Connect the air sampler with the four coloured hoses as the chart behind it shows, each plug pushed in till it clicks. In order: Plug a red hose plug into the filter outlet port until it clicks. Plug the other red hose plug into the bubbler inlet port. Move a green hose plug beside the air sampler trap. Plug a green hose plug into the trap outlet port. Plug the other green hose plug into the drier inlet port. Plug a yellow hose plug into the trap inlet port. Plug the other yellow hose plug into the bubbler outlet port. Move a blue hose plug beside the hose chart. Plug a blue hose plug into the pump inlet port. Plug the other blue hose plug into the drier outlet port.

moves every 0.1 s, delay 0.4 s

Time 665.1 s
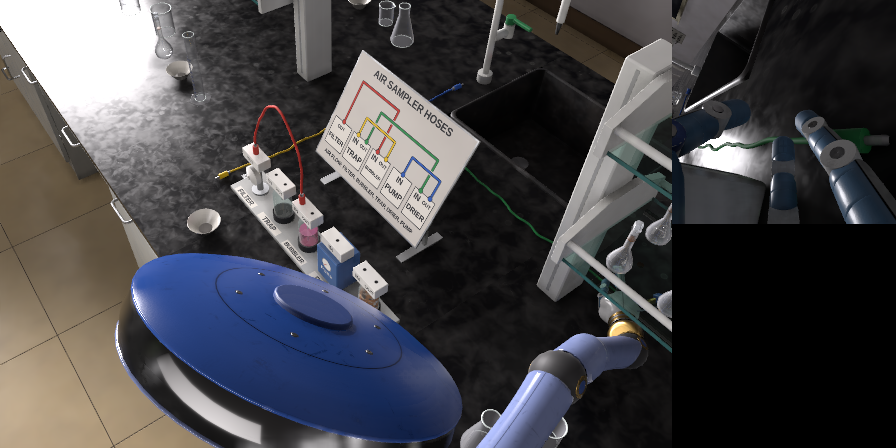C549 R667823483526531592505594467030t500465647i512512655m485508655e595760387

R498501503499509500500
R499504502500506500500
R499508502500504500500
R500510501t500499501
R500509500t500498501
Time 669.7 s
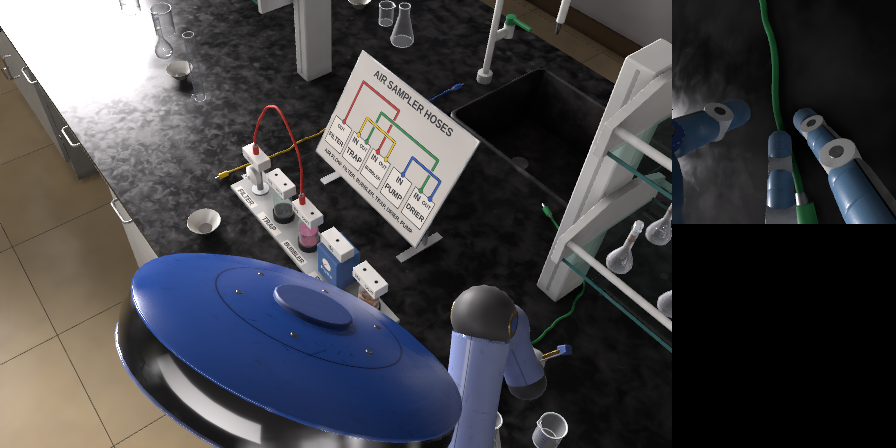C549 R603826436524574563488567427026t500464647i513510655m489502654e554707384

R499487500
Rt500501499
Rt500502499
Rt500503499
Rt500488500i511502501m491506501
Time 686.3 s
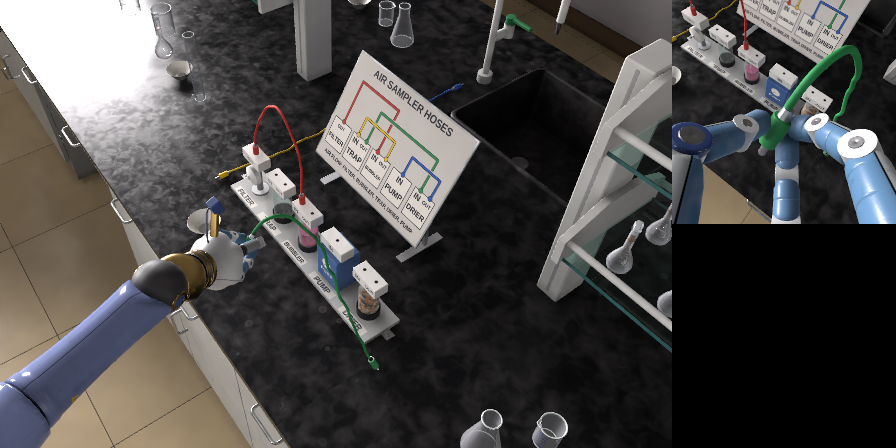C549 R461716428537557573575528440010t500481647i509506648m493507647e396678312

B491546476
B491546476
B492545476
B492544477
B492543478
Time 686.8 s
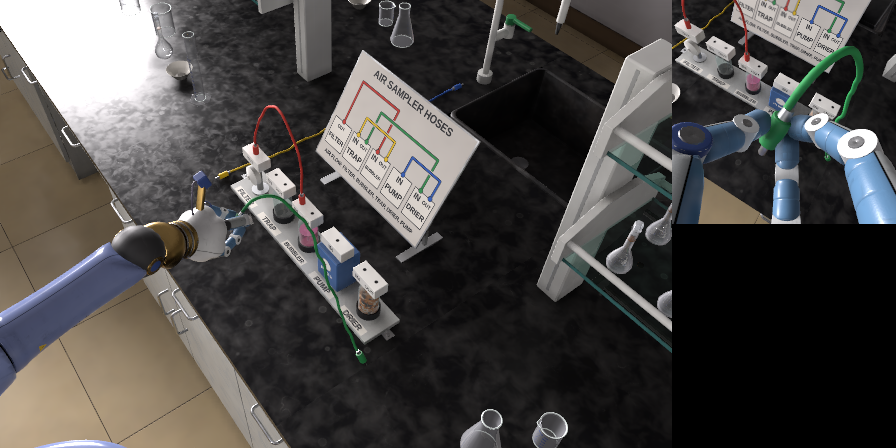C549 R455716441543557570569528434010t500481647i509506648m493507647e379678332

B492542478
B492541479
B493539480
B493537481
B493535482
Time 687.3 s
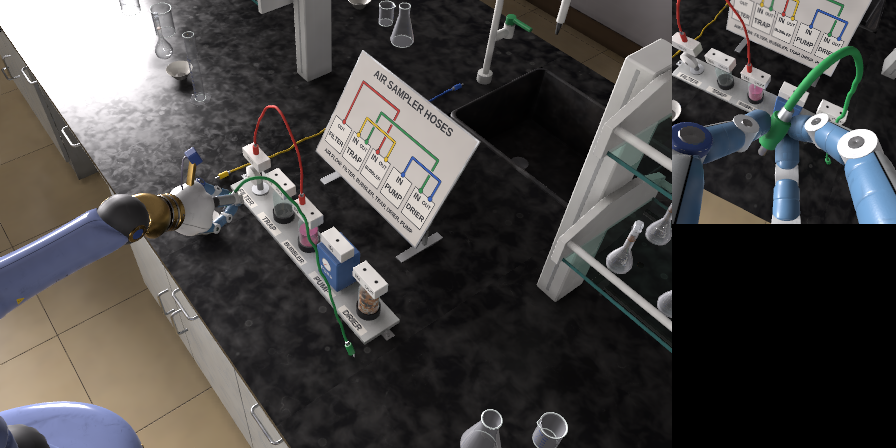C549 R451716453549557565563528428010t500481647i509506648m493507647e366678352

B494533483
B494531484
B494529485
B495527486
B495525487
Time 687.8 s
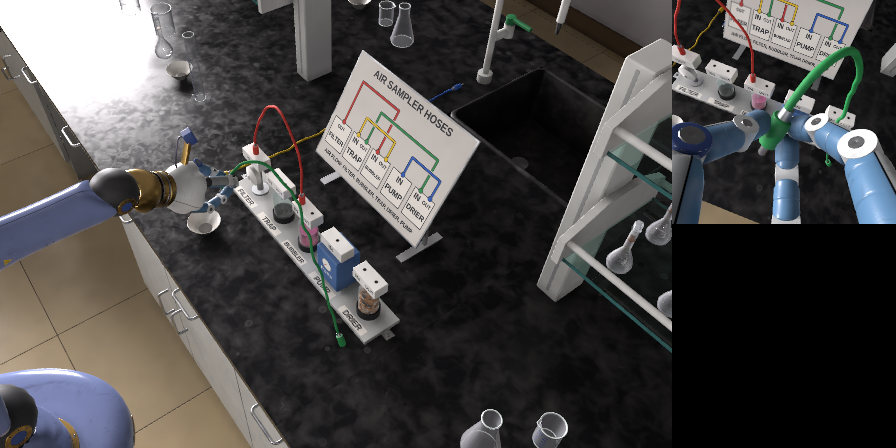C549 R449716463554557562558528424010t500481647i509506648m493507647e355678369

B495522489
B496520490
B497517491
B497514492
B498512494
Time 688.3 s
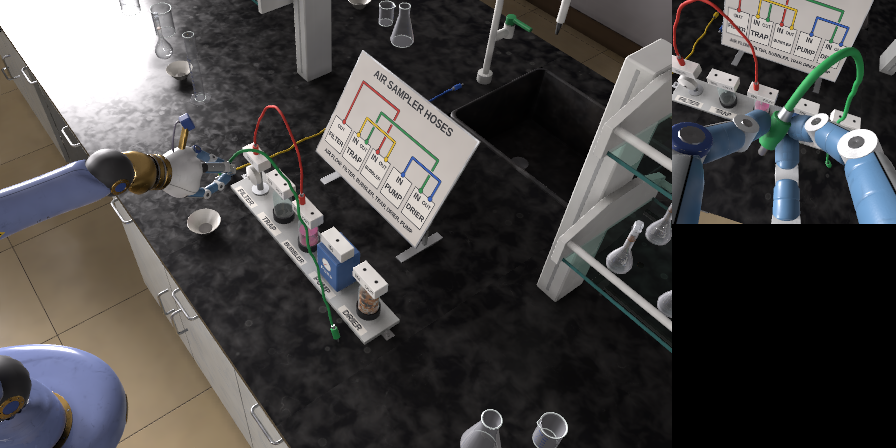C549 R447716472558557558553528420010t500481647i509506648m493507647e349678383

B498509495
B499506497
B499504498
hold
hold
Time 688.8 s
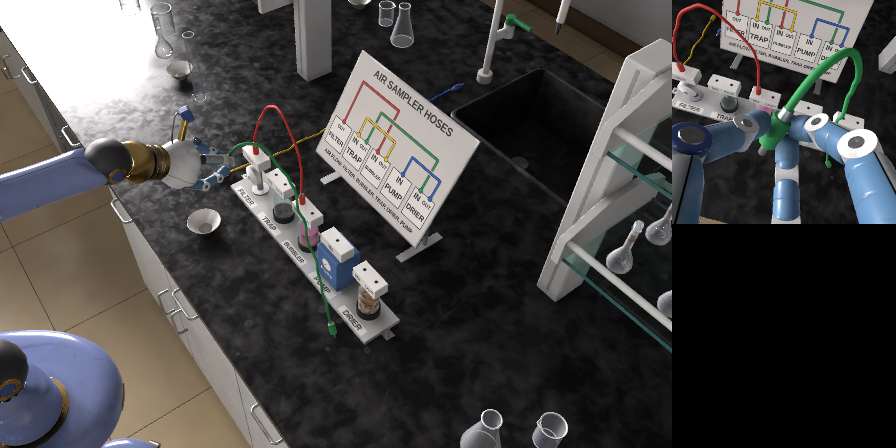C549 R446716477559557557551528418010t500481647i509506648m493507647e345678391

hold
hold
hold
hold
hold
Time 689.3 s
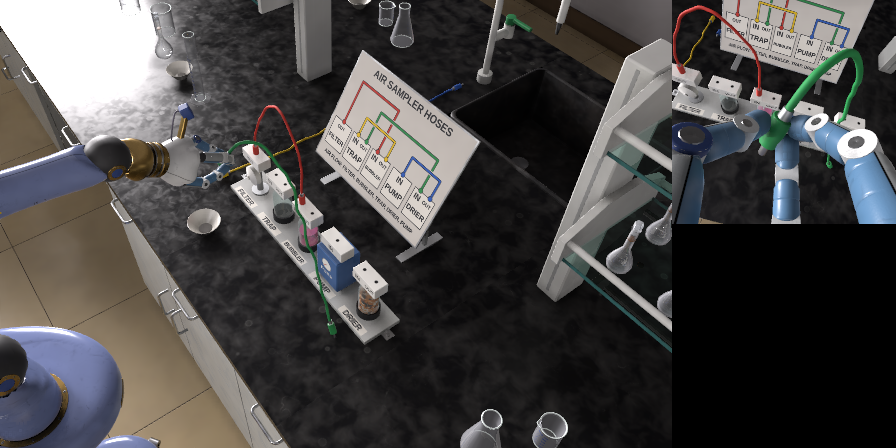C549 R446716478560557556550528418010t500481647i509506648m493507647e344678393

hold
hold
hold
hold
hold
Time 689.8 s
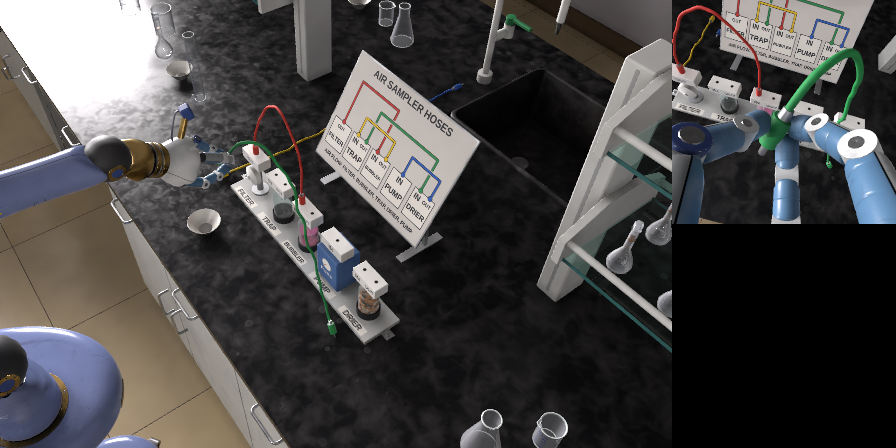C549 R446716478560557556550528418010t500481647i509506648m493507647e344678393

hold
R500501500
R497509498502503502500
R494520497505506504500
R490531495508509506500
R488540494510511508500
R487546496510511508500
R487549499510510507500
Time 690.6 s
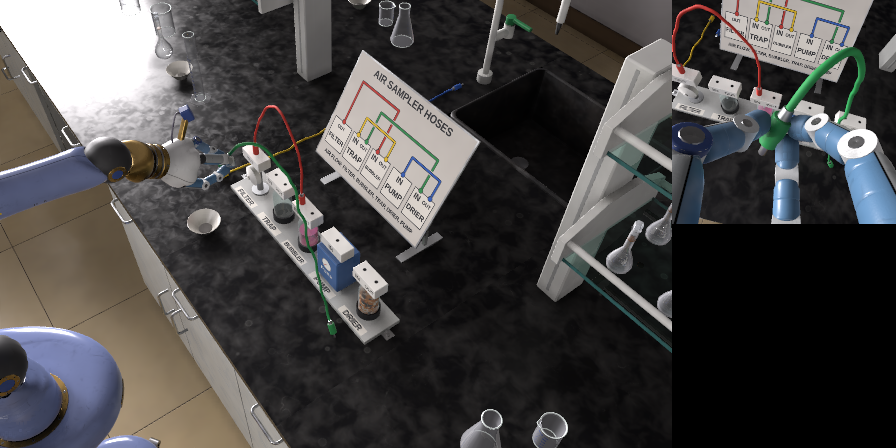C549 R446718478560558556548530417010t500481647i509506648m493507647e344678392

R489548508509507502500
R492546518508502496500
R497541528505497490500
R501536535502494485500
R503532539500493482500
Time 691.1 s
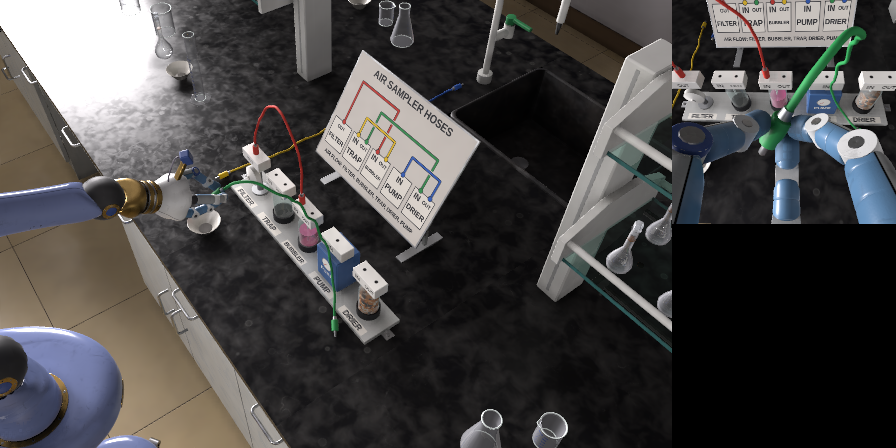C549 R440740476563556554527549417010t500481647i509506648m494507647e341678393

R504529543499492480500
R506526545498494480500e559525543
R509525545497499480500e549531550
R512521545495505481500
R515517544493510483500
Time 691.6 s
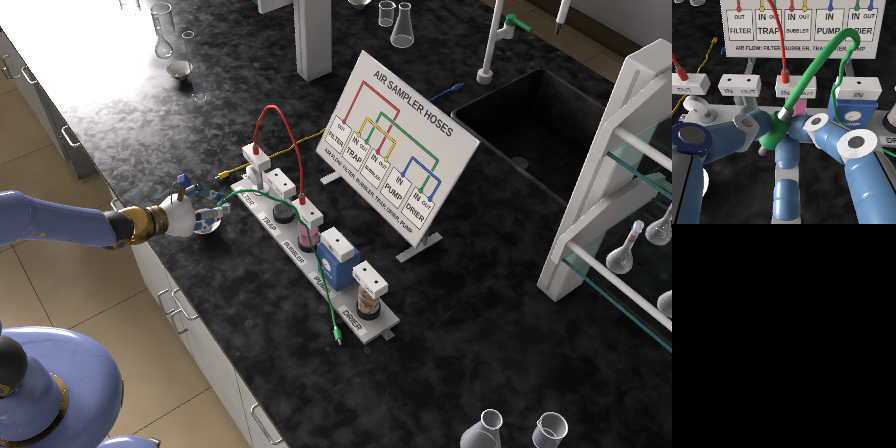C549 R439761491570538561541549423010t500481647i509506648m494507647e361680406

R516512539492515486500
R516507534492518489500
R516505533493519491500
R516504532493520491500
R516504532493520491500
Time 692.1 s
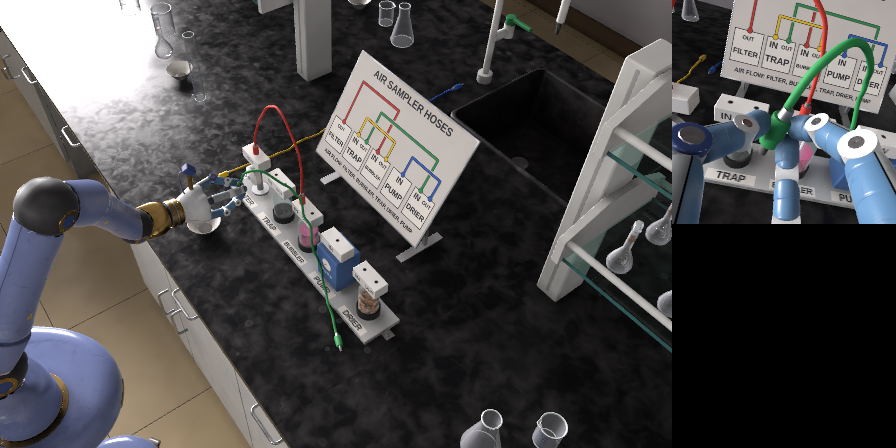C549 R445772515581518556551526418010t500481647i509506648m494507647e385696432

R517505531493519491500
R522510526494515493500
R526514520495511495500
R524514512497505497500
R518511506
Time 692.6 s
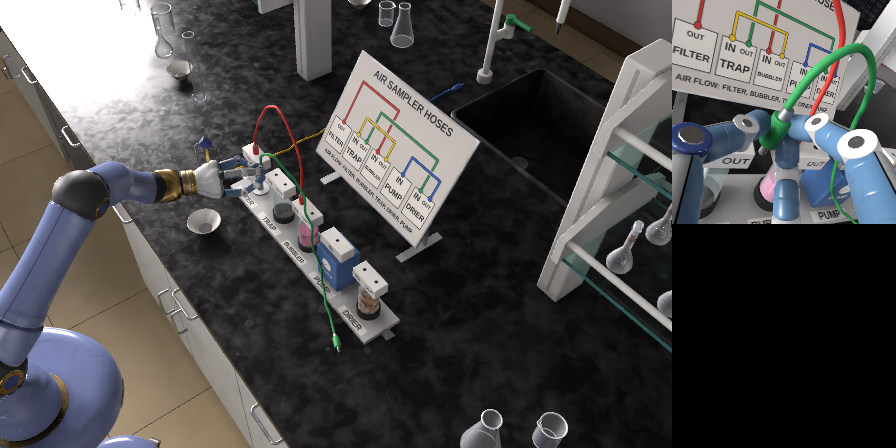C549 R454775529596509526525509404010t500481647i509506648m494507647e385717456

R509505502
R502501502500499499500
R500499501500499499500
R500499501
hold
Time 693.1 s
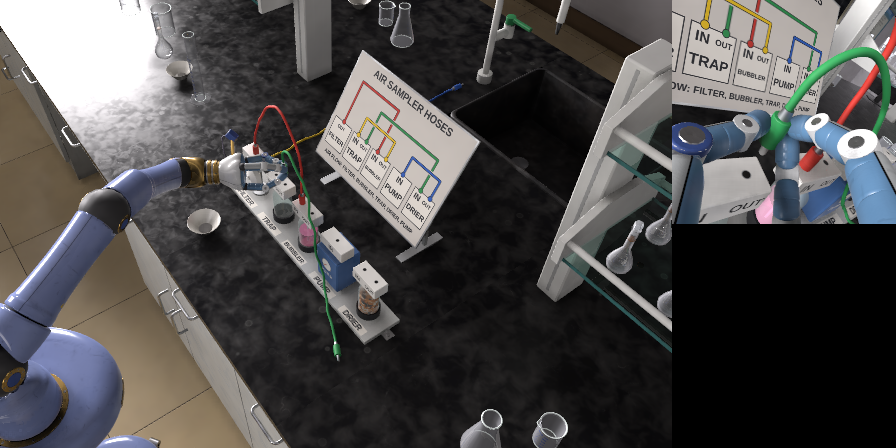C549 R468783538600502503503500400010t500481647i509506648m494507647e386741468

R499501500500500501500
R495506500502500506500
R492510499504500509500
R496510498504500507500
R501509498502500504500
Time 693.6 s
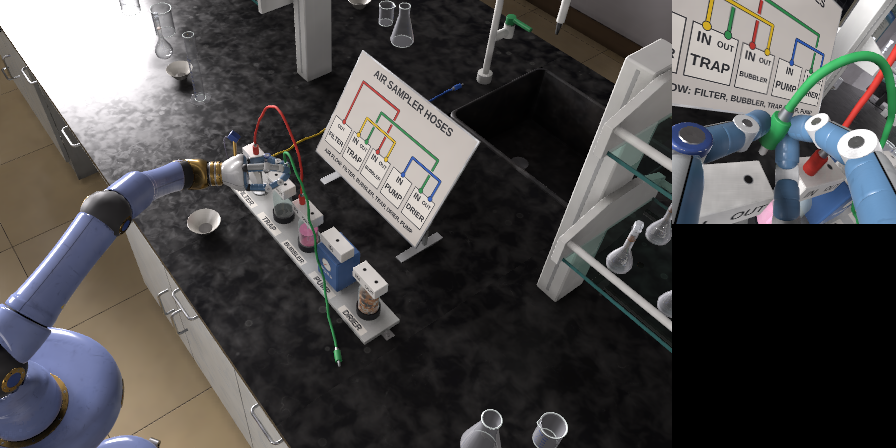C549 R468783539600501504504500400010t500481647i509506648m494507647e386742468

R504506499500500502500
R503504499500500502500
R502504500500500504500
R501503500500500505500
R501503500500500505500t500510499i497497498m499496500
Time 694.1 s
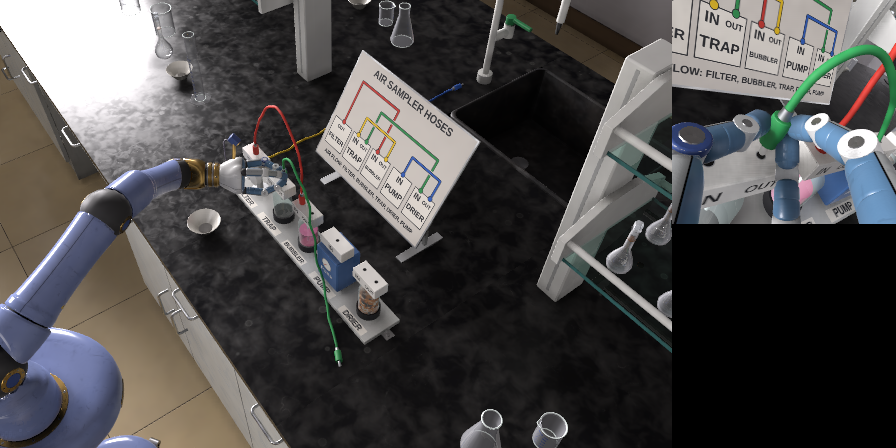C549 R467788538599512505504505400010t500481647i509506648m494507647e387740467

R501503500t500516498i495495497m497493500
R500503500500500499500t500516499i493493496m496490500
R500504500500500496500t500520495i491489494m495486498
R500504500500500494500t500527488i490485492m496483497
R500505500500500494500t500529483i489482491m497482495
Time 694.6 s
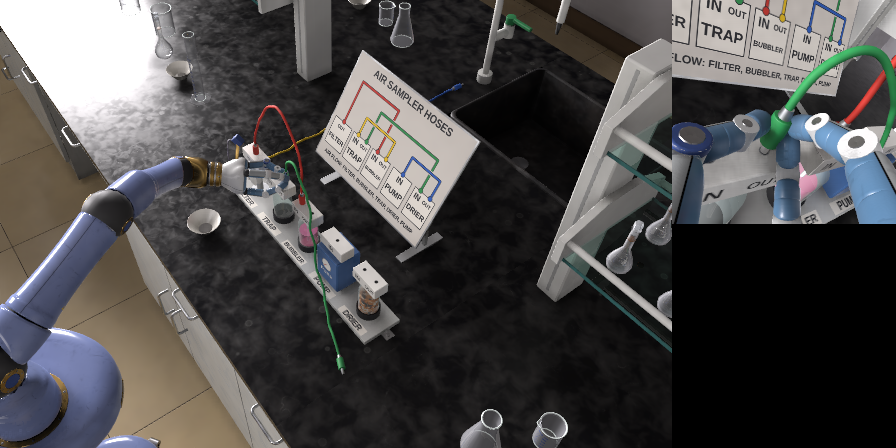C549 R467789538598517505504506400010t500481647i509506648m494507647e388739466

hold
R501504501
Rt500509492i499493498m499493499
Ri499490497m499490499
Rt500511491i499488495m498487499
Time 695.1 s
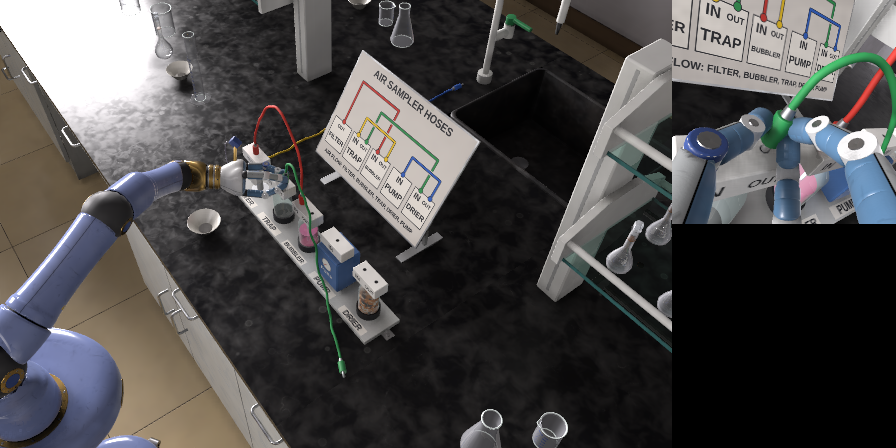C549 R467790538599511505504506400009t500483651i508508648m493508647e387742467

Rt500520487i497486494m496484498
Rt500527485i494485492m496483498
Rt500528486i492484492m495484497
hold
Rt500510499i497497499m497496499
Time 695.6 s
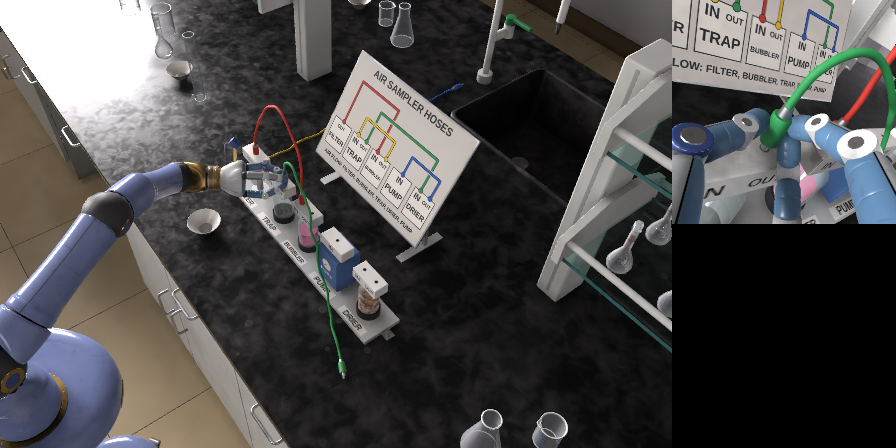C549 R467790538599511504504505400010t500480648i509506648m495507647e387742467

Rt500516498i495495499m496493498
R501502501500500499500t500517498i494493498m494490498
R501502500500500498500t500521494i492489496m492486497
R501502501500500498500t500527488i491484493m493485498
R501502501500500500500t500529483i490481490m494484498
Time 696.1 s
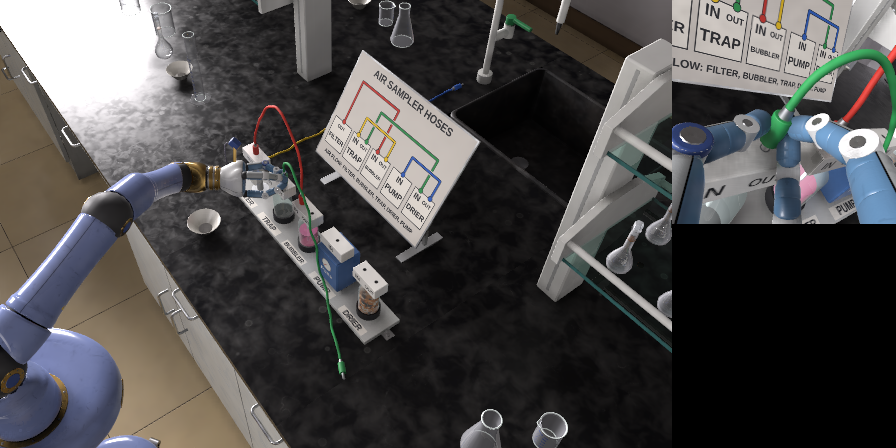C549 R467790538599511505504505400010t500481648i509507647m495507647e387742467

R502502501500500503500
R503502500500500505500
R503502500500500505500t500506494i500494498m499495501
R503502501500500505500t500508492i500490496m499491501
R503502501500500505500t500510492i501487495m499488501
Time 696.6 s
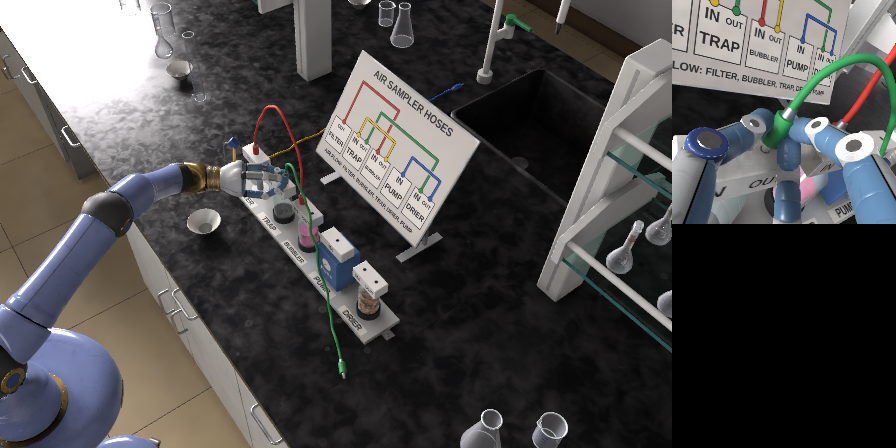C549 R467790538599509504504505400009t500483651i507509649m494508646e387743468

R502502501500499505500t500518488i500485494m497485500
R503502501500499505500t500525486i497483492m495483499
R503501501499500505500t500528485i493483491m493484498
R503501501499500505500
R502502500500500502500
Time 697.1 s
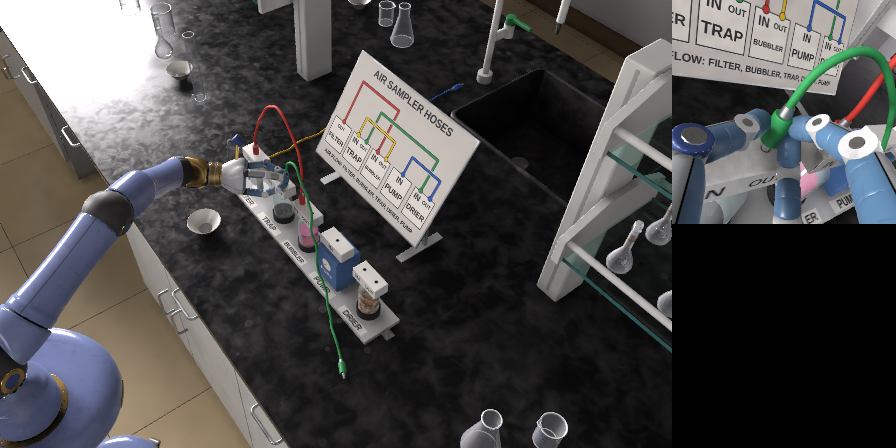C549 R467790538598518504503505400010t500480648i509507648m495507647e388740466

R501502500500500499500t500509499i495498500m496496499
R501503500500500497500t500516498i493496499m494494498
R501503500500500496500t500515499i490494498m491491498
R500503500500500495500t500519496i489489496m490487497
R500504500500500495500t500524490i488484493m493485497
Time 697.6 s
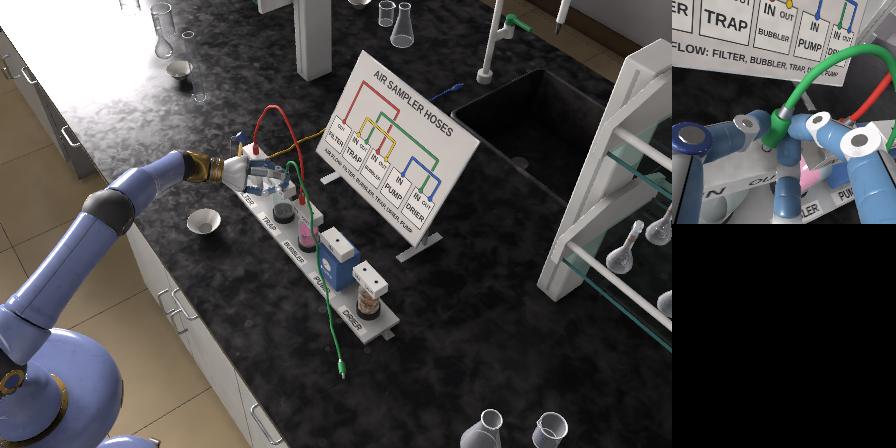C549 R467790539597526505503505400010t500481647i510506647m496507647e389738465

Rt500528484i489480489m494484498
hold
hold
Rt500507493i504492497m501492501
Rt500506493i508489497m504487500
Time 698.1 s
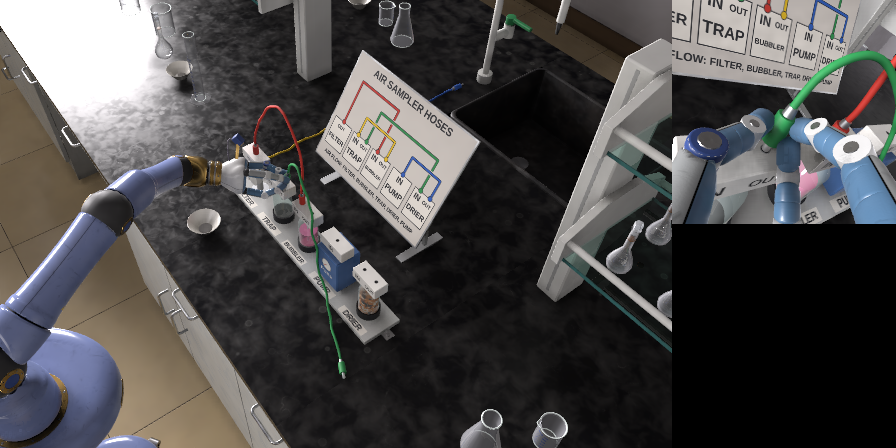C549 R467790539598518505504505400010t500484651i507509650m492508646e388740466

R502501500500500499500t500507492i510486497m503484499
R501496500500500497500t500515489i505484494m501481498
R502491500501500496500t500523487i498485493m498482496
R503488500501500495500t500527488i490488493m497483494
R504488500500500495500
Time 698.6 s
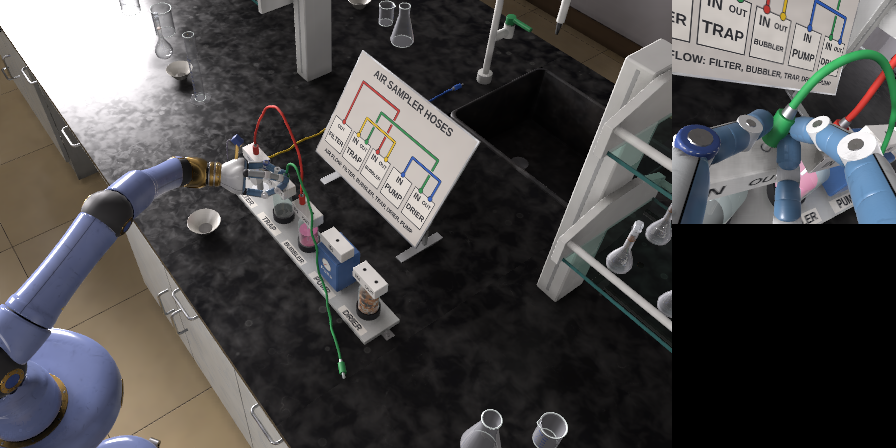C549 R467790538598518504504505400010t500483649i508509649m494508646e388740466

R505488500500500496500i494510504m501506499
R505490499
Ri497510503
hold
hold
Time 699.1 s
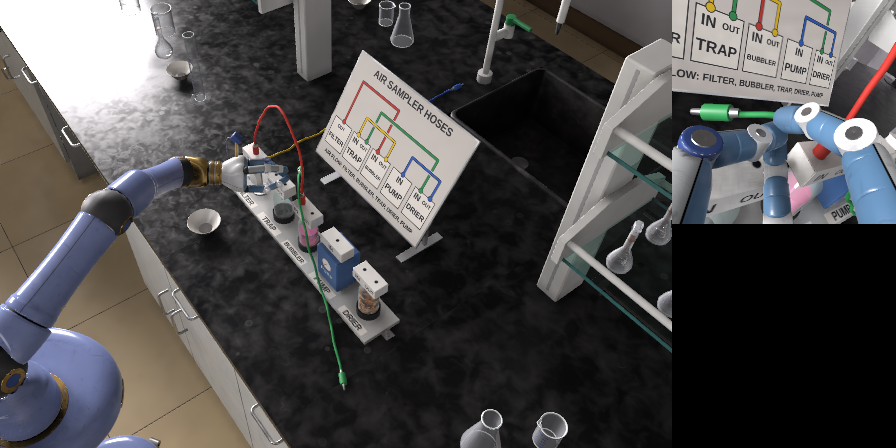C549 R468786538599511504504505400003t500497640i512494644m488495647e387740467

hold
hold
hold
hold
R500499500
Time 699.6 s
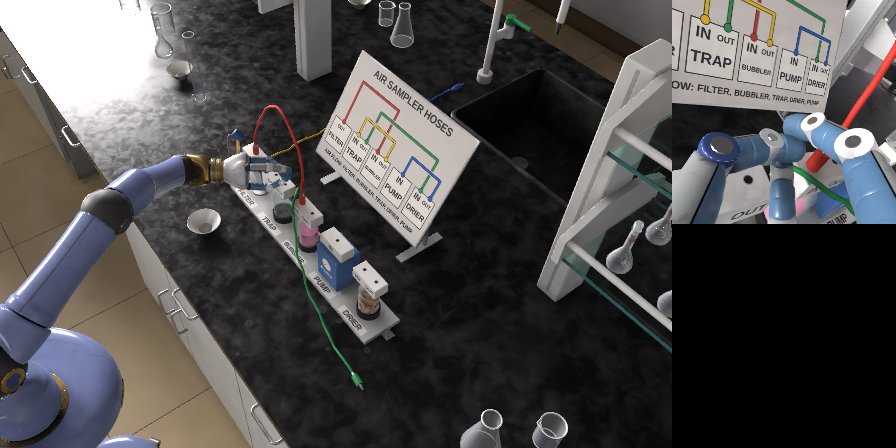C549 R469783538599509504504505400001t500508634i509503647m491503647e388739466

hold
hold
hold
hold
hold
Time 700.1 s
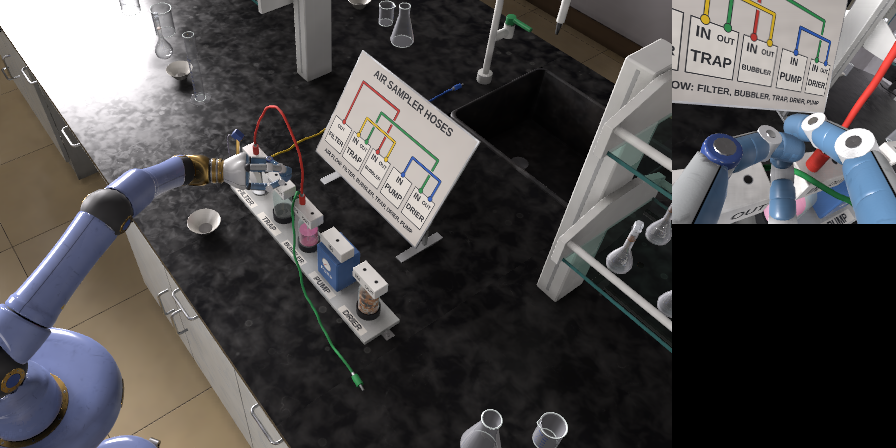C549 R469783538599509504504505400001t500507634i509504647m491503647e388739466

R491498499
R480496498500499500500
R469492493500496503500
R463489487500492507500
R464486479500487512500
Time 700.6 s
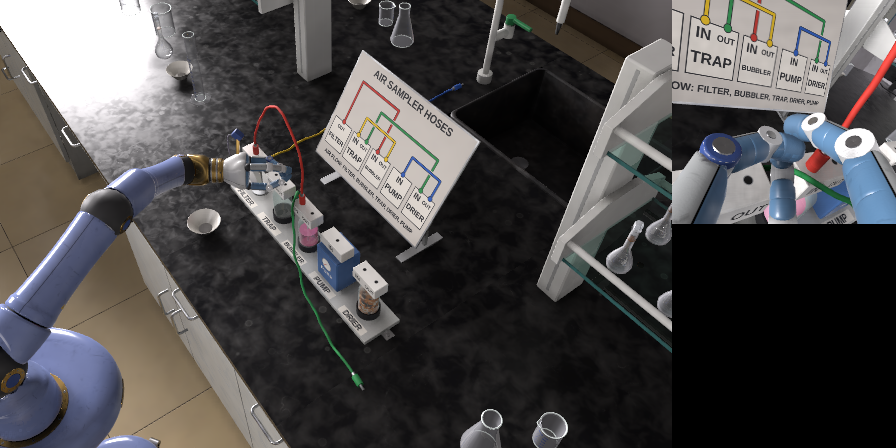C549 R469783538599509504504505400001t500507634i509504647m491503647e388739466

R469485474501483516500
R474485471501480519500
R479487470500480520500
R482487467500480520500
R484487466500480519500
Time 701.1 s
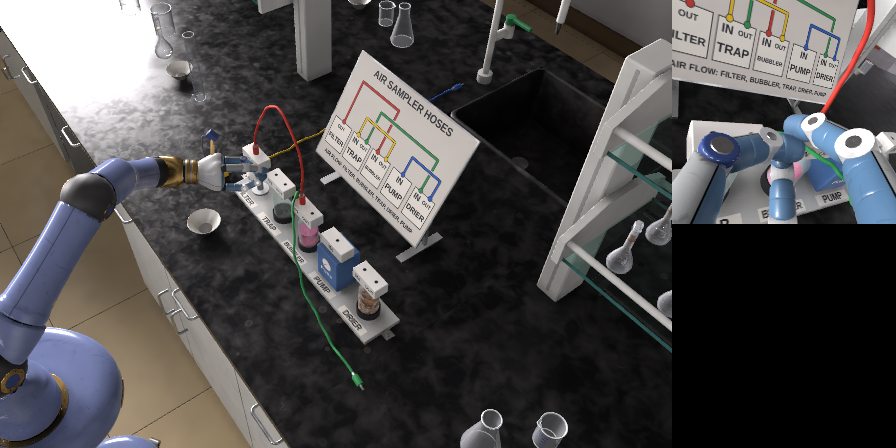C549 R453779534597518517516506402001t500507634i509504647m491503647e385719458

R486487465500481518500
R487488466500483516500
R490491471500487512500
R494494478500492508500
R497497488499496505500
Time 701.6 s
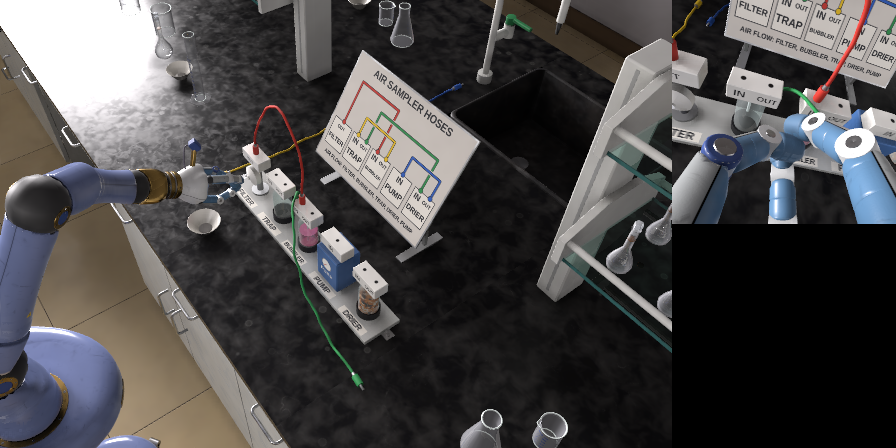C549 R441772518573546551548519414001t500507634i509504647m491504647e380691426

hold
hold
hold
Rt500499500
Rt500486504
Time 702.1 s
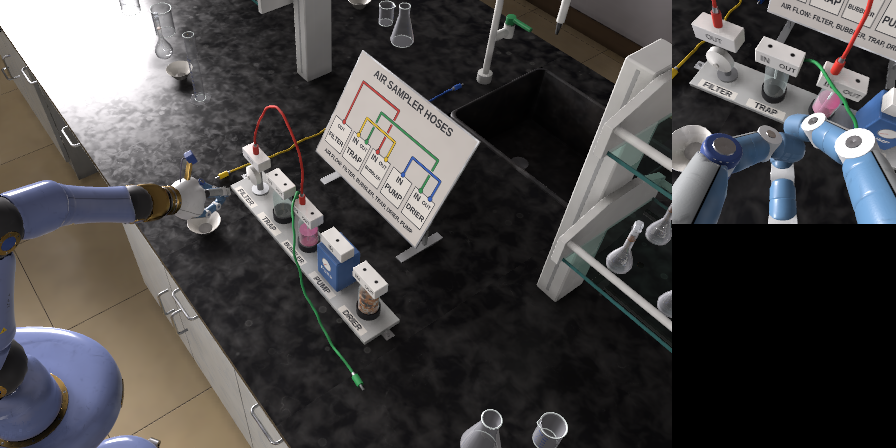C549 R435768506553557563559529425001t500507634i509504647m491504647e371682409

Rt500486503
Rt500486504
Rt500483505
Rt500482506
Rt500479506
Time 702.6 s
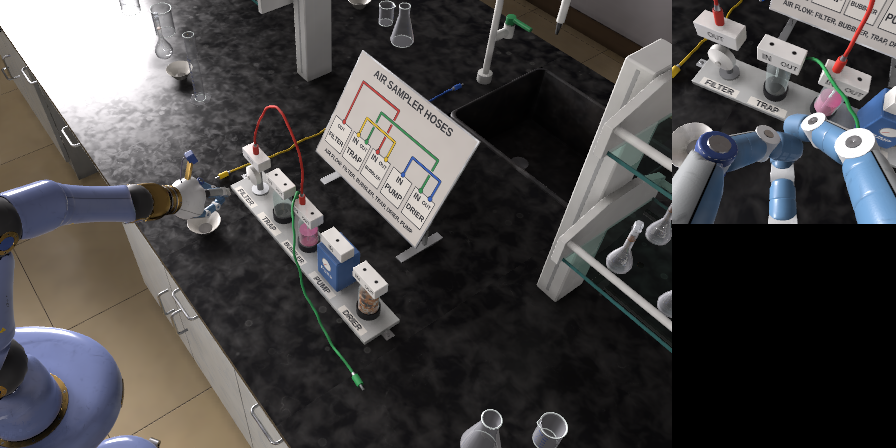C549 R435768506551558563560529425000t500503634i509503647m491503647e371682409

Rt500478507
hold
hold
B501497500
B505490500
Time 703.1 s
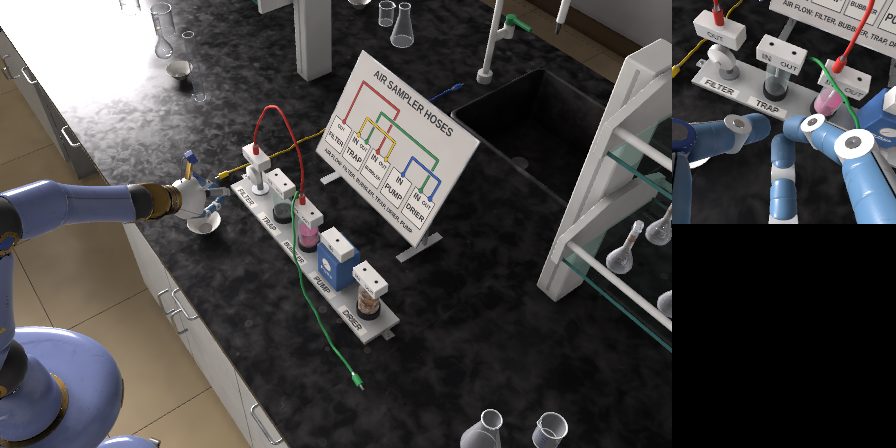C549 R435767506551558563560529425011t500477642i508504647m492504647e371682409

B511479500
B517468500
B521458500
B525451501
B527447501
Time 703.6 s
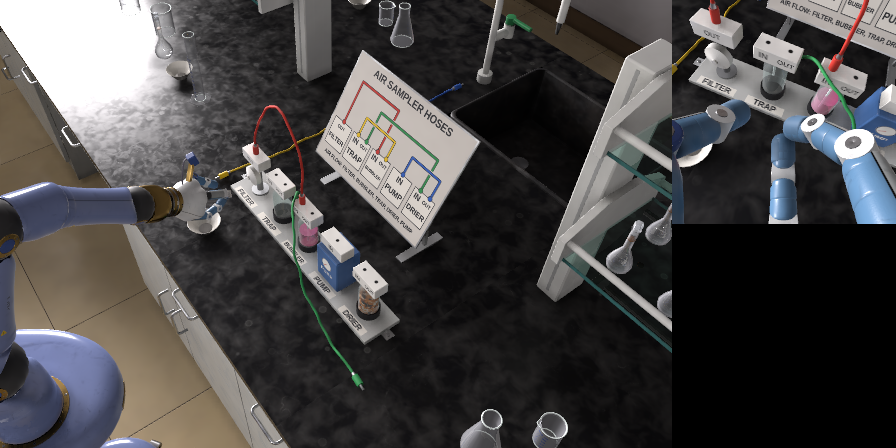C549 R437767503552558563560529425019t500464646i508504647m492504647e372682407

B528444500
B528444500
B528446501
B524453500
B520461500
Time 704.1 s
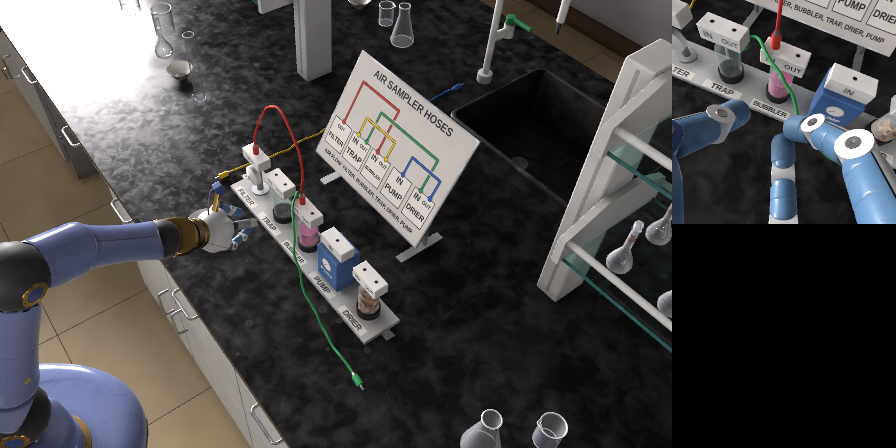C549 R454768480551558563560529425019t500464646i508504647m492504647e388682386

B516469501
B510480500
hold
hold
hold
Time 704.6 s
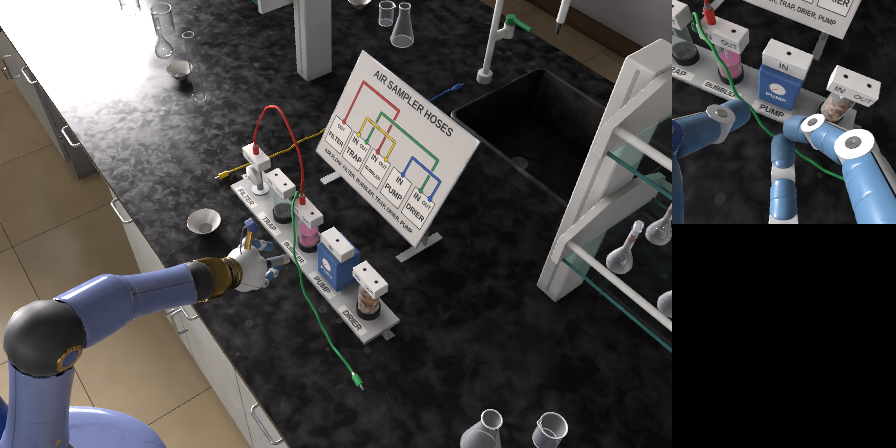C549 R471767457551558564560529425019t500464646i508504647m492504647e406682362

hold
hold
hold
R508506496496497499500
R516513491490494498500
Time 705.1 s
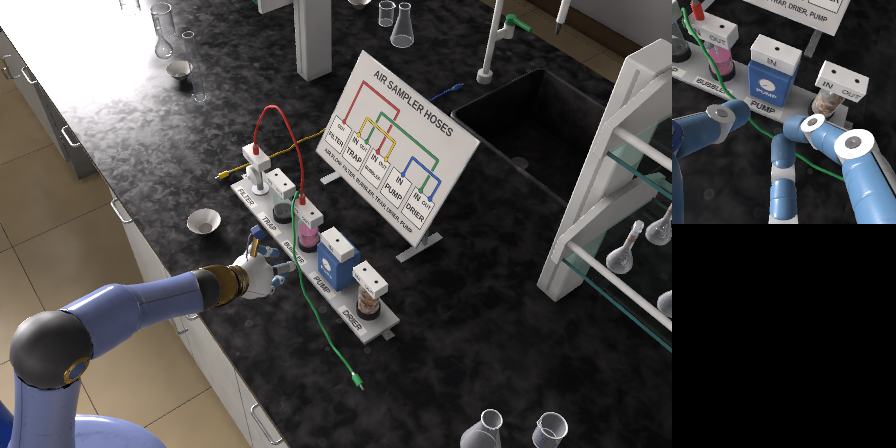C549 R473768454551558564560529425019t500464646i508504647m492504647e409682357

R521517488485492498500
R522518488482489497500
R523518487480486497500
R525518485478483497500e503509527
R525519484477482498500
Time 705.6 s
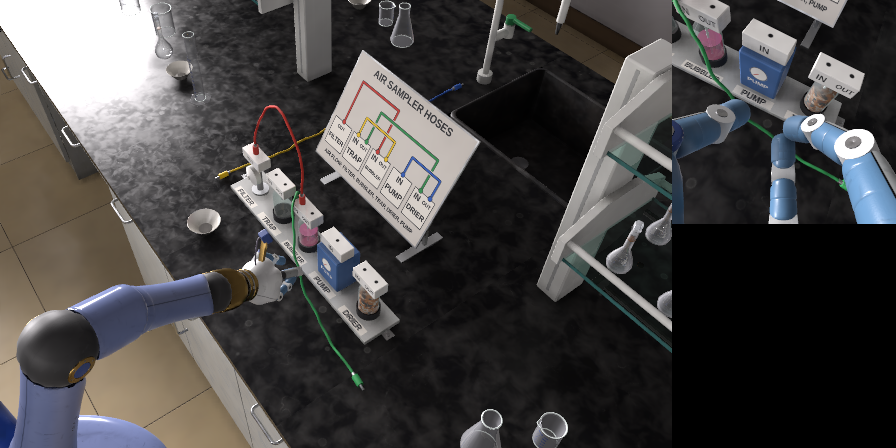C549 R477771452549563561565521427019t500464646i507504647m492504647e411683359

R525519485477481499500
R523519487477480500500
R522519488478479501500
R522520488480478502500
R521520488481478503500
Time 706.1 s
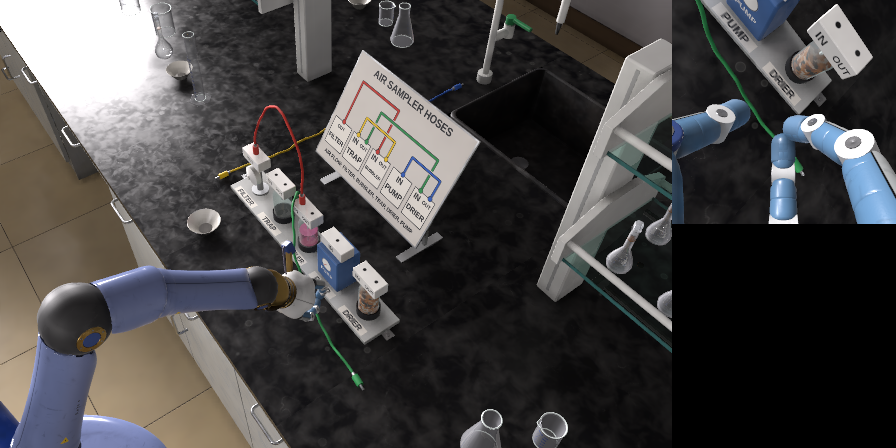C549 R488781445537580547583494444019t500464646i507504647m492504647e412687372

R521521489482477505500
R520522489483476506500
R521525488484476507500
R521528488485476508500
R520533489486477509500
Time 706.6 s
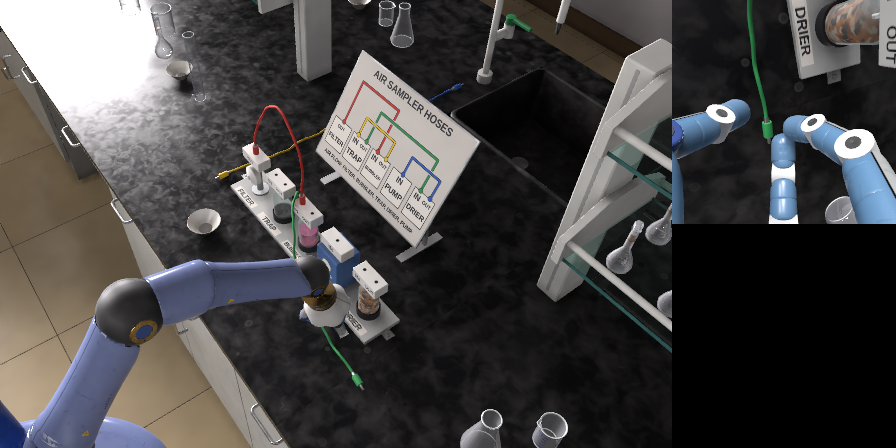C549 R501793437518596521598483493019t500464646i507504647m492504647e425698382

R519537488488480508500
R514534491492486506500
R507527494497493503500
R503516497
R501506499
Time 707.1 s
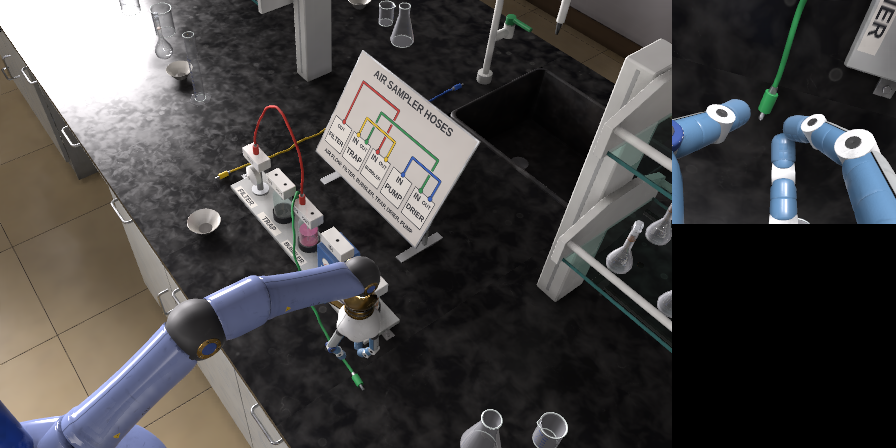C549 R511809430498600497592503539019t500464646i507504647m492504647e444722389

R500501500
hold
hold
R499505500499501500500
R497513499
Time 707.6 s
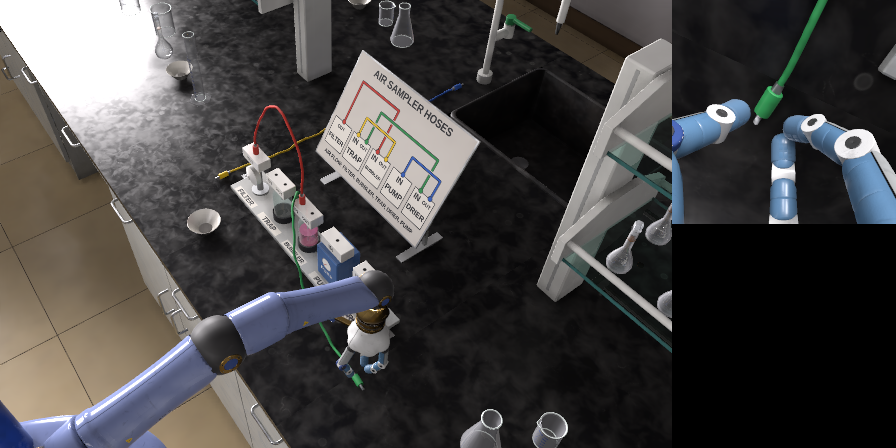C549 R514819427494600492587509548019t500464646i507504647m492504647e451736391

R497518499500501499500
R497518499500501499500
R498515499
R499512499500501500500
R499508499
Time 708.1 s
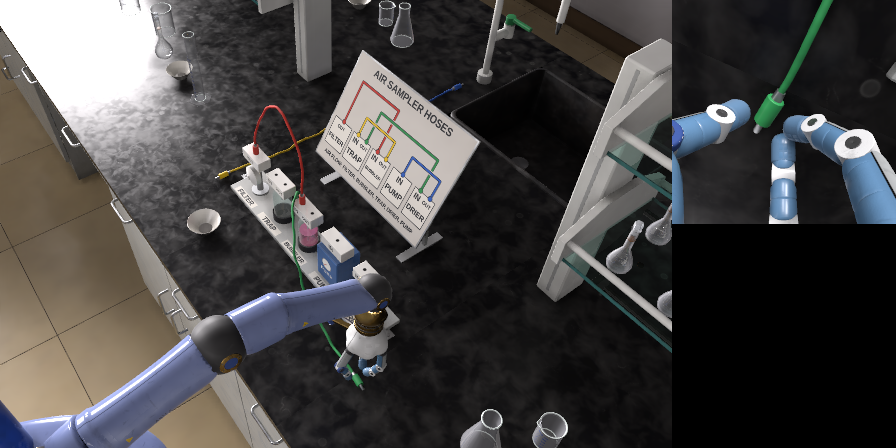C549 R514822427494599491588509547019t500464646i507504647m492504647e451737391

hold
Ri500501501m501501500
Ri501502501m502501500
Rt500504500
Rt500514503i501503501m503502499
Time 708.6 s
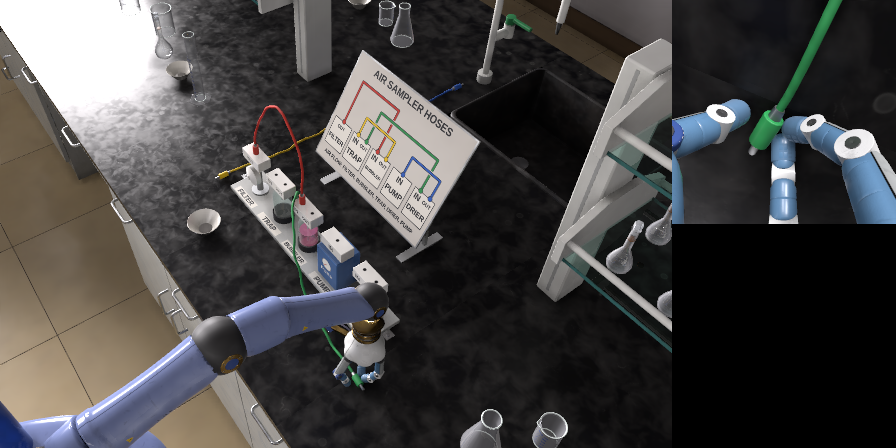C549 R513829426495600491589508545018t500464646i507503646m492504647e451739392

Rt500514502i501503502
Rt500516500m503502499
Rt500519497i502503502m503501500
Rt500521495i503502502m501499500
Rt500522494m500498500
Rt500526489i503497501m500493499
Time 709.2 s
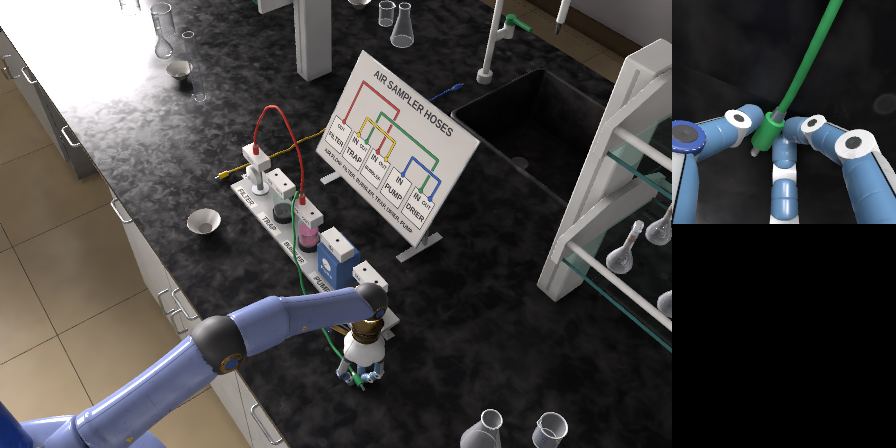C549 R513829426495600491589508545011t500475649i506504646m493505646e451738392

Rt500530485i504492501m500488497
Rt500532480i504487499m500483496
Ri504483498m501481494
Rt500531480i502482497m503479492
Rt500531480i501481496m505479491
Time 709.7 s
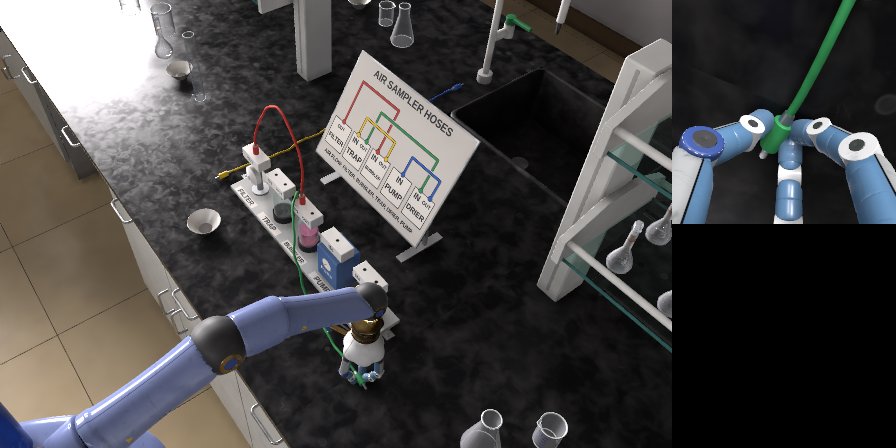C549 R512828426495599491589509545010t500484650i507509647m493510648e451738392

hold
R501503500
R500501500
R500497500
R500492500
R500485500t500505497i500495499m499495500
R500479499t500509495i499491498m499491499
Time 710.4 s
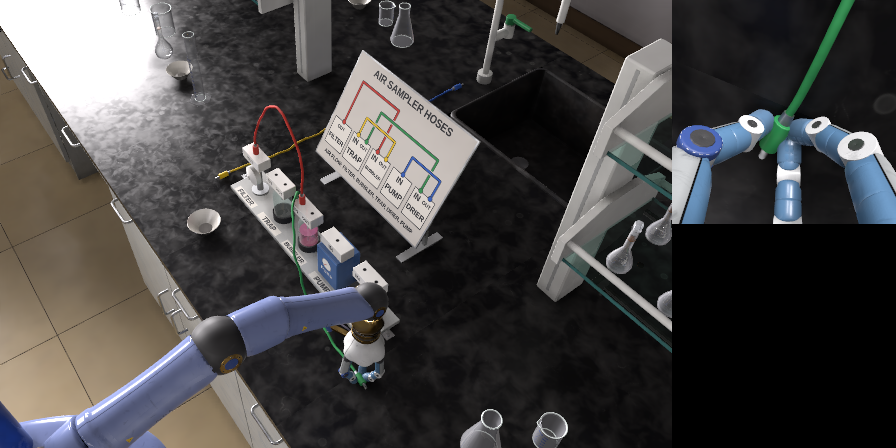C549 R513829426495599491589508545009t500483649i507508647m493509647e451738392

R499476492501502498500t500514492i499488496m499486499
R496476483503504494500t500520488i499484495m499482497
R493477474505506491500t500526485i499482493m500481496
R491480468506508490500t500532481i499481493m501480494
R491482465507508490500t500531482i498481493m502480492
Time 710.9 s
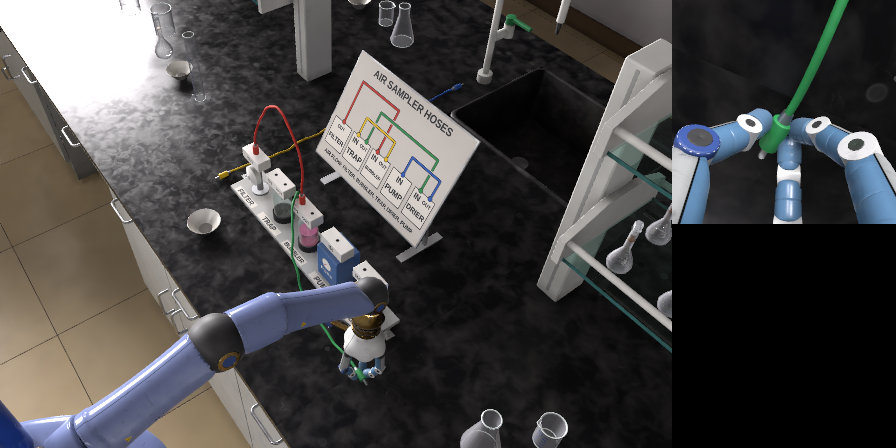C549 R513824426495599491589508545011t500482649i507508648m493509647e450735391

R490482464507508489500
R490482465506508489500
R490483466506509489500
R491484466507509490500
R491483465507508490500
